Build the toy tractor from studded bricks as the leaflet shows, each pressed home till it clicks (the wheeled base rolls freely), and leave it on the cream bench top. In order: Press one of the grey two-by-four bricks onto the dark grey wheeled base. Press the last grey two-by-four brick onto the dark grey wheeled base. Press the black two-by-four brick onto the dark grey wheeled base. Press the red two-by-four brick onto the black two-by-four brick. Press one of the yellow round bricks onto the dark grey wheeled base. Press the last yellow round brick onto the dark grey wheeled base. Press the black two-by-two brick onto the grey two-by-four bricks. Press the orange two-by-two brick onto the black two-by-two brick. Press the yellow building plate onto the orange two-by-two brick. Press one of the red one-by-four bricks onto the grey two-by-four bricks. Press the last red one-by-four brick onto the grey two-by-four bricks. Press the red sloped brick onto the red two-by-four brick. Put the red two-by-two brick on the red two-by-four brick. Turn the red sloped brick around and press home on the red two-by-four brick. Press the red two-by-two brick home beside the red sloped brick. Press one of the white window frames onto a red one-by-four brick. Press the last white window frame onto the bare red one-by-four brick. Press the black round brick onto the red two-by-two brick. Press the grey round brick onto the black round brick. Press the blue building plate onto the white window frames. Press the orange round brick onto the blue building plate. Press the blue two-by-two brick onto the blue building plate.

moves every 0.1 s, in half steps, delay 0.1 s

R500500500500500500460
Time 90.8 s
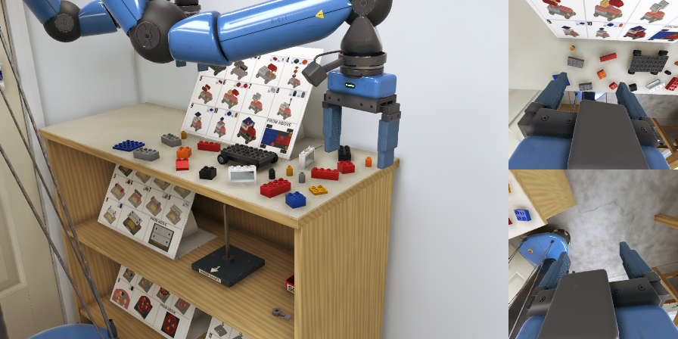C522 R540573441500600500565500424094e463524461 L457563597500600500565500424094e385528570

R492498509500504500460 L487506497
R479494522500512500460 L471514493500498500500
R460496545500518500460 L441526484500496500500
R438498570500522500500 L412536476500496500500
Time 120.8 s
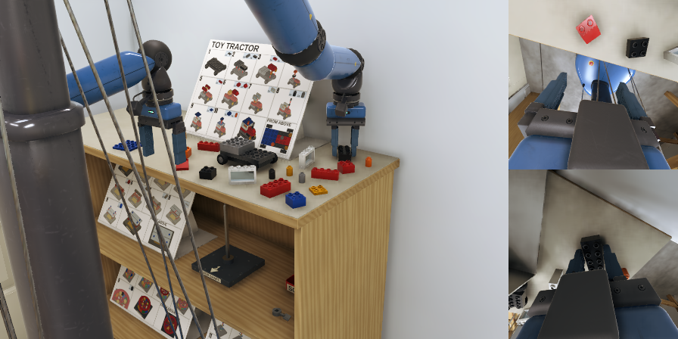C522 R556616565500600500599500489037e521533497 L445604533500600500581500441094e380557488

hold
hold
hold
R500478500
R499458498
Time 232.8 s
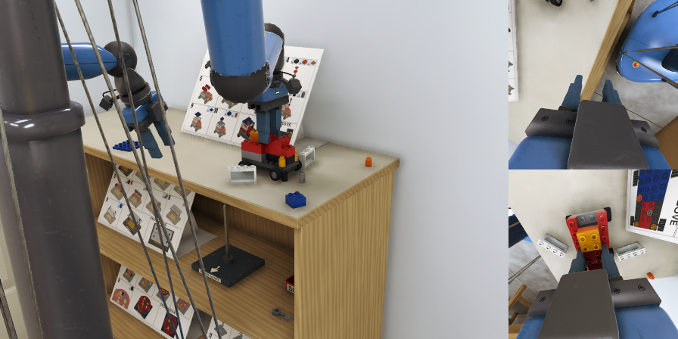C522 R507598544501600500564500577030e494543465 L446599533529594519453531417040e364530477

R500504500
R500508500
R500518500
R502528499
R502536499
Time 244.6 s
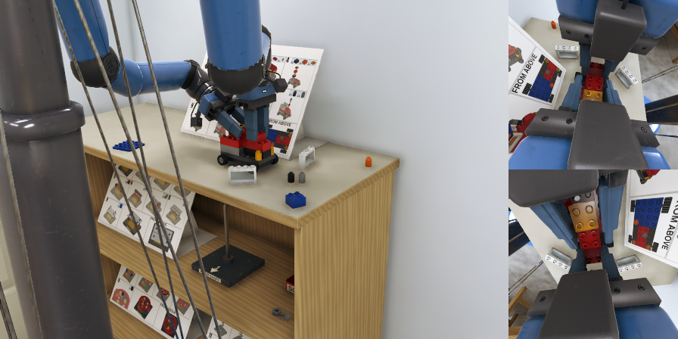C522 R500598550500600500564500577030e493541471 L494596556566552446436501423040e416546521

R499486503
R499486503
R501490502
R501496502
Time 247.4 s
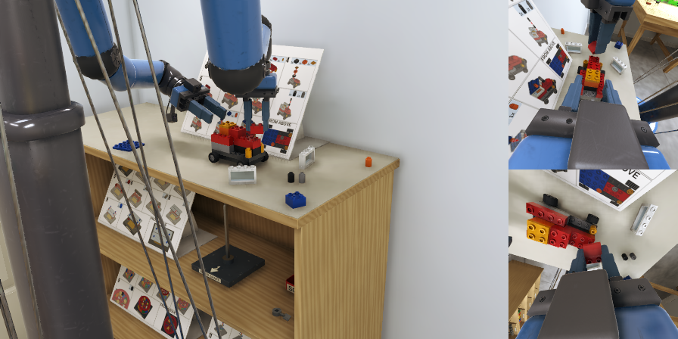C522 R500593551500600500598500482030e493540471 L475590571571538441437500423040e414544532

R498498501500576500500
R497500502500576500500
R495500503500576500500
R493500504500576500500
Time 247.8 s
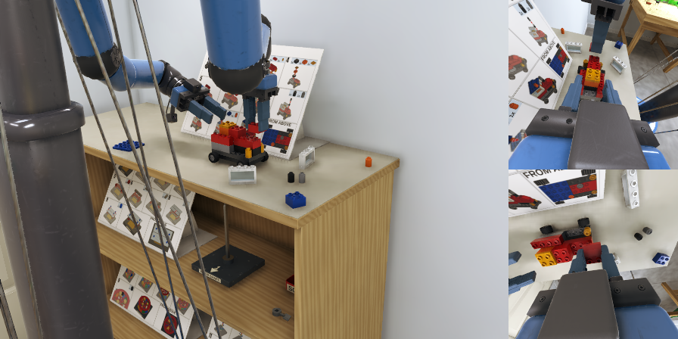C522 R500593551500600500572500430030e493540472 L475590572571538441437500423040e414544532

R493502504502576499500
R492502507502576499500
R492504507500578500500
R492504507500578500500
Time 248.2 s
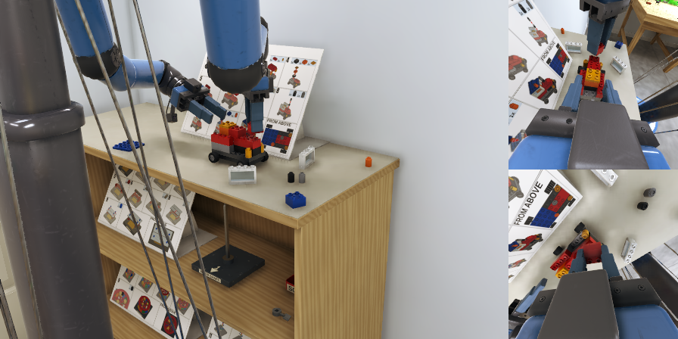C522 R498593552500600500529500404030e492540472 L475590572571538441437500423040e414544532

R491504505500576500500
R493504504500572500500
R495506503500566500500
R498506501500552500500
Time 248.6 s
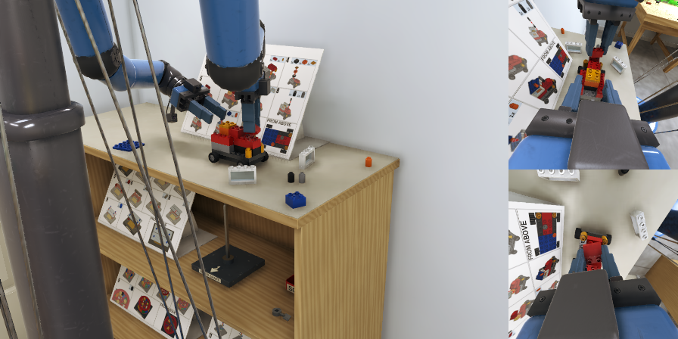C522 R497594553500600500465500406030e492539474 L475590572571538441437500423040e414544532

R498504501500538500500
R500504500500524500500
R500502500500512500500
hold
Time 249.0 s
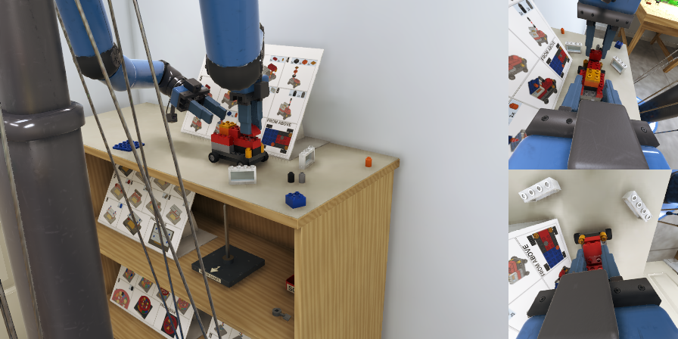C522 R496595554500600500439500421030e492539474 L475590572571538441437500423040e414544532

hold
R499506498501502502500
R499512498
R499510498
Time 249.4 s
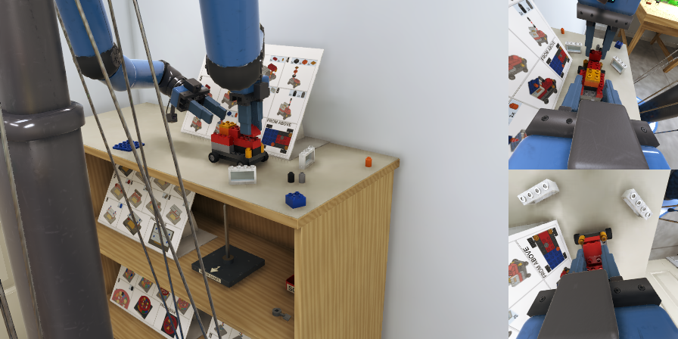C522 R496595554500600500436500423030e492539474 L475590572571538441437500423040e414544532

R500504500
R500502500
R500504500
hold
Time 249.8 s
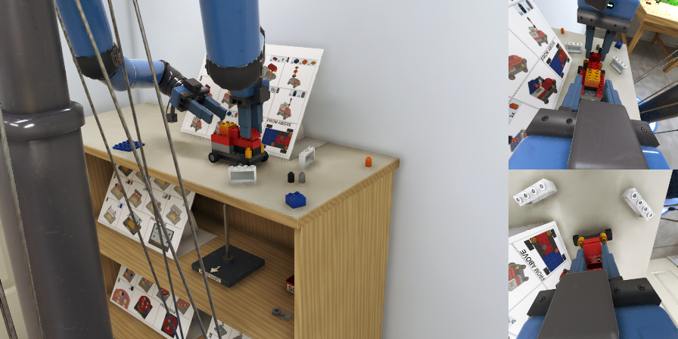C522 R496597554500600500436500423030e492539474 L475590571571538441437500423040e414544532

R500506500
R502508499499500498500
R501510497
R501516497
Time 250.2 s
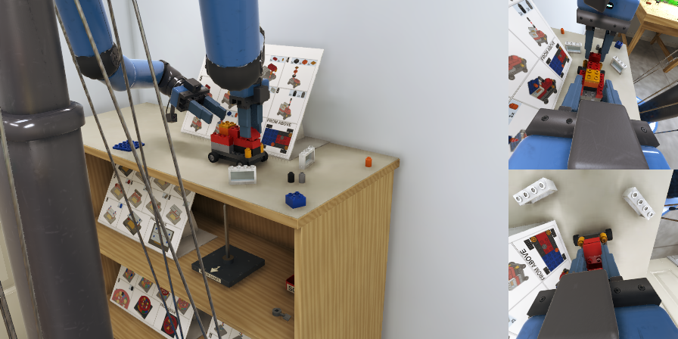C522 R496597554500600500436500423030e492539474 L475590571571538441437500423040e414544532

R501522497
R502528496
R502532496
hold
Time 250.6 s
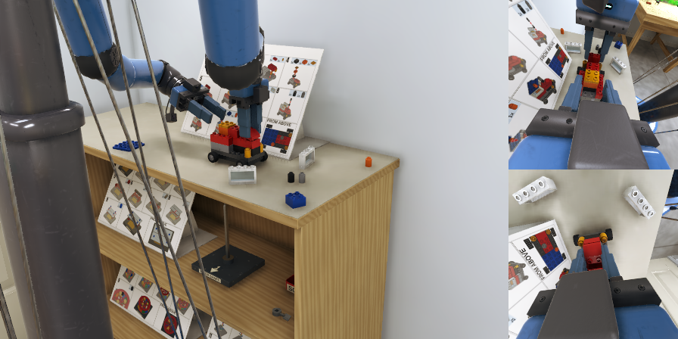C522 R496597554500600501436500423030e492539474 L475590571571538442437500423040e414544532

hold
R504522495
R504514495
R504512495
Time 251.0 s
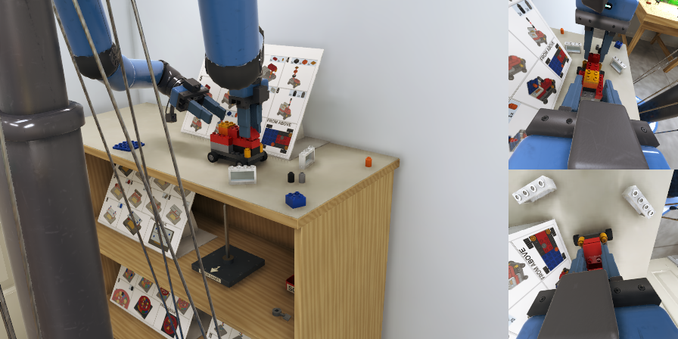C522 R496597554500600501436500423030e492539474 L475590571571538442437500423040e414544532

R502512496
hold
hold
R501504497
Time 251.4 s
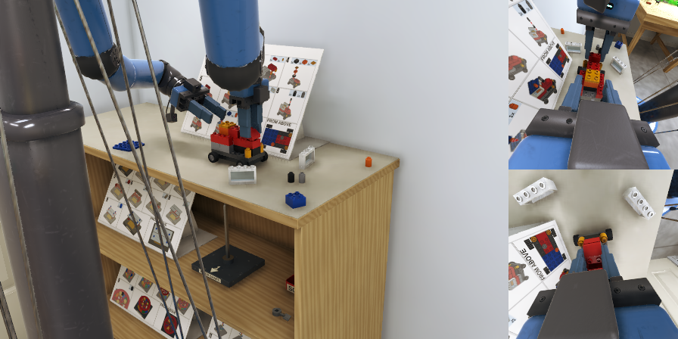C522 R496597554500600501436500423030e492539474 L475590571571538441437500423040e414544532

R501496497
R499494498
R500494500
hold
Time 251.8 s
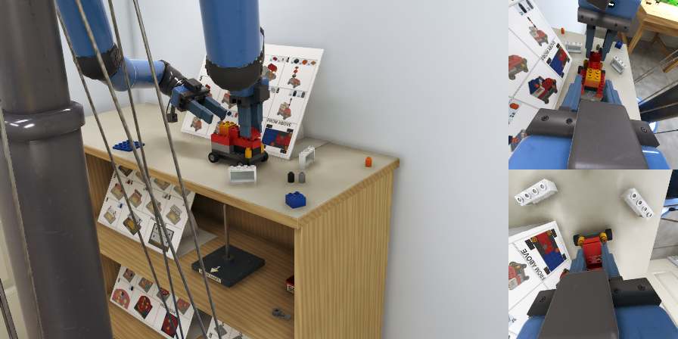C522 R496597554500600500436500423030e492540474 L475590572571538441437500423040e414544532

hold
hold
hold
R500502500
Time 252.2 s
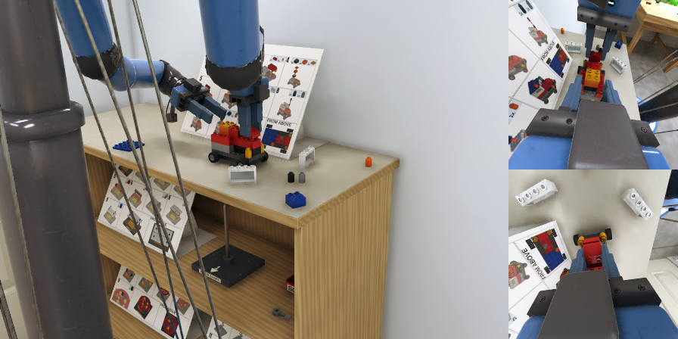C522 R496596553500600500436500423030e492539474 L475590571571538441437500423040e414544532

R498502501
hold
hold
R500502500
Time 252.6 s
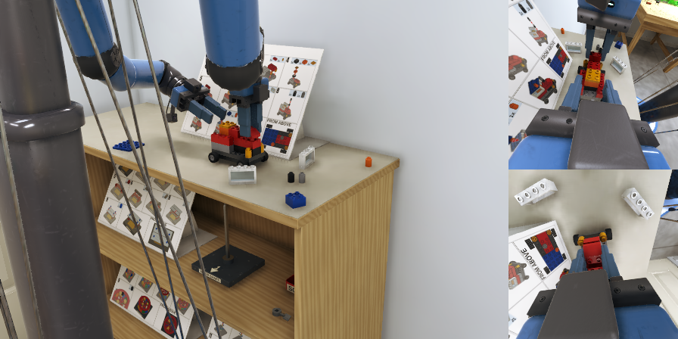C522 R496597554500600500436500423030e492539474 L475590572571538441437500423040e414544532

R500504500
R500504500
hold
R500502500
